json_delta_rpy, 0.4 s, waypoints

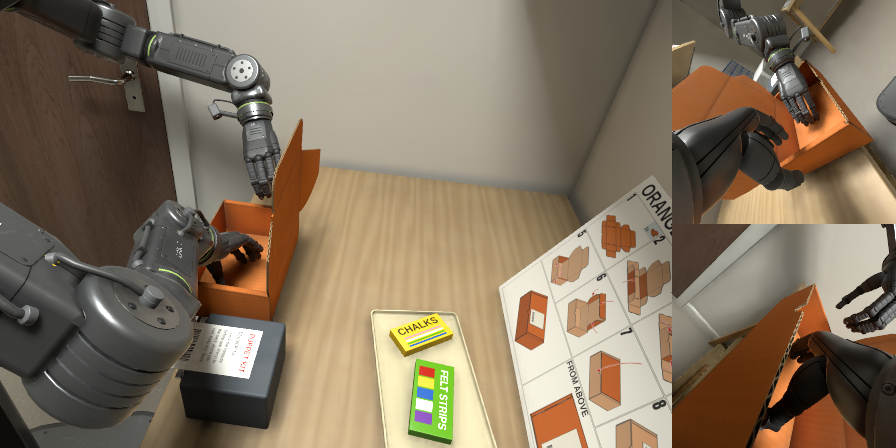R 397 47 863, 36 -10 -93, 35 94 3, 81, tips 12 -9 102, 18 85 105, 3 90 105, -10 90 102, -23 88 86. L 456 186 955, 21 -16 -96, 12 98 -13, 45, tips 12 -10 104, 17 -68 105, 4 -68 105, -10 -69 102, -23 -71 92. Base. Camera 394 -565 1442, 21 77 -60, 97 -21 7

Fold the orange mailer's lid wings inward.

{"right": {"position": {"x": -0.5, "y": -2.8, "z": -7.8}, "rotation": {"roll": -1.1, "pitch": 0.4, "yaw": -0.3}, "grip": 0.86, "thumb": {"thumb_x": 4.3, "thumb_y": 3.3, "thumb_z": 0.7}, "index": {"index_x": 3.5, "index_y": -10.1, "index_z": 2.0}, "middle": {"middle_x": 0.1, "middle_y": -0.1, "middle_z": -0.1}, "ring": {"ring_x": 0.1, "ring_y": -0.5, "ring_z": 0.1}, "little": {"little_x": 0.1, "little_y": 0.2, "little_z": 0.1}}, "left": {"position": {"x": 7.8, "y": 12.3, "z": 10.4}, "rotation": {"roll": -1.3, "pitch": 17.6, "yaw": 11.8}, "thumb": {"thumb_x": 0.1, "thumb_y": -0.1, "thumb_z": 0.0}, "index": {"index_x": 0.0, "index_y": -0.1, "index_z": 0.0}, "middle": {"middle_x": 0.0, "middle_y": 0.1, "middle_z": -0.1}, "ring": {"ring_x": -0.3, "ring_y": 0.4, "ring_z": -0.2}, "little": {"little_x": -0.4, "little_y": 1.2, "little_z": 0.5}}, "base": {"forward": 0.1, "left": -0.1, "turn_left": 0.0}}
